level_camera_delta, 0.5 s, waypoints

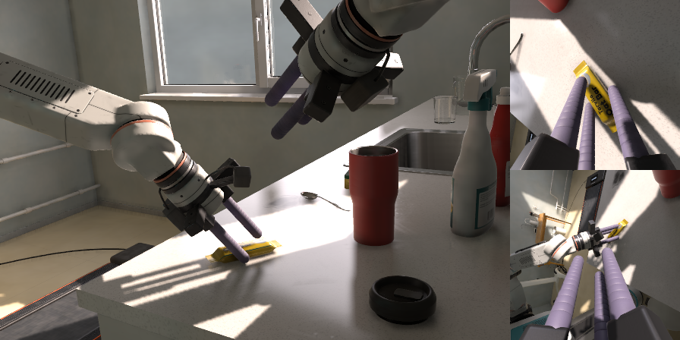R 31 96 610, -43 59 68, 89 19 41, 35. L -39 329 774, 54 81 23, -3 29 -96, 40. Camera 350, -2 26 97, 100 6 0

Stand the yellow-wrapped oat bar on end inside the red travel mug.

R500500500 L500462500500500500495
